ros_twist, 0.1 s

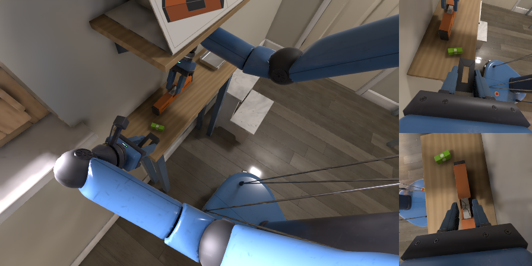R 626 -67 845, -6 50 -87, 99 12 0, 33. L 513 171 869, 7 -69 -72, -99 -11 0, 36. Base. Camera 275 276 1394, 24 -42 -88, -76 -64 10

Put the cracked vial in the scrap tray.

right_twist: {linear: {x: -0.003, y: -0.002, z: -0.004}, angular: {x: 0.00, y: 0.00, z: 0.00}}
right_gripper: {position: 0.033}
left_twist: {linear: {x: 0.000, y: 0.000, z: 0.000}, angular: {x: 0.00, y: 0.00, z: 0.00}}
left_gripper: {position: 0.027}
cmd_vel: {linear: {x: 0.000, y: 0.000}, angular: {z: 0.00}}
